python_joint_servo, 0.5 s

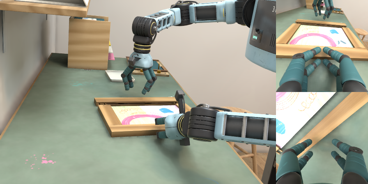R joints 76 49 -88 104 -102 84 -94, 460 -195 52, 0 -1 -100, 86 -51 1, 49, tips 19 -33 131, 19 33 131, -19 33 131, -19 -33 131. L joints 18 57 -47 106 -64 43 -164, 410 92 28, 11 -89 -45, -98 -16 7, 4, tips 19 10 131, 19 -10 131, -19 -10 132, -19 10 131. Torso joints 672. Base. Camera 641 898 396, -16 -94 -31, -99 13 10
right.servo_j([1.325, 0.862, -1.543, 1.822, -1.774, 1.463, -1.635])
right.gripper.move(0.049)
right.move_thumb(0.019, -0.033, 0.131)
right.move_index(0.019, 0.033, 0.131)
right.move_middle(-0.019, 0.033, 0.131)
right.move_ring(-0.019, -0.033, 0.131)
left.servo_j([0.319, 0.995, -0.818, 1.853, -1.116, 0.758, -2.870])
left.gripper.move(0.004)
left.move_thumb(0.019, 0.010, 0.131)
left.move_index(0.019, -0.010, 0.131)
left.move_middle(-0.019, -0.010, 0.132)
left.move_ring(-0.019, 0.010, 0.131)
torso.move(0.672)
base.move(0.000, 0.000, 0.000)

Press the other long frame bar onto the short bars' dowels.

right.servo_j([1.321, 0.899, -1.612, 1.779, -1.775, 1.371, -2.408])
right.move_thumb(0.019, -0.032, 0.131)
right.move_index(0.019, 0.034, 0.131)
right.move_ring(-0.019, -0.034, 0.131)
left.servo_j([0.319, 0.991, -0.821, 1.845, -1.118, 0.760, -2.872])
left.move_middle(-0.019, -0.016, 0.133)
left.move_ring(-0.019, 0.010, 0.132)
